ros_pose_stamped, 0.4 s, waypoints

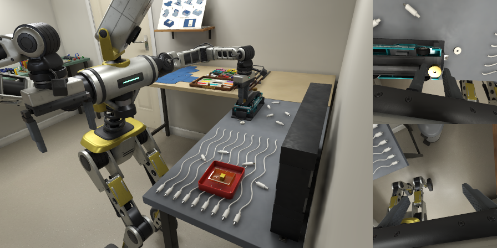R 296 -338 258, 0 0 -100, 0 -100 0, 110. L 348 439 96, 0 0 -100, -6 -100 0, 34. Base. Camera 825 -531 510, -59 68 -45, 78 63 -7
right_pose: {position: {x: 0.2965, y: -0.3376, z: 0.2583}, orientation: {x: 1.000, y: 0.000, z: 0.000, w: 0.000}}
right_gripper: {position: 0.1100}
left_pose: {position: {x: 0.3478, y: 0.4394, z: 0.0962}, orientation: {x: 1.000, y: -0.029, z: 0.000, w: 0.001}}
left_gripper: {position: 0.0336}
base: {forward: 0.0000, left: 0.0000, turn_left: 0.000}

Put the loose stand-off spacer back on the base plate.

right_pose: {position: {x: 0.2959, y: -0.3384, z: 0.2581}, orientation: {x: 1.000, y: 0.000, z: 0.000, w: 0.000}}
left_pose: {position: {x: 0.3479, y: 0.4399, z: 0.0961}, orientation: {x: 1.000, y: 0.000, z: 0.000, w: 0.001}}
base: {forward: 0.0003, left: 0.0002, turn_left: -0.001}
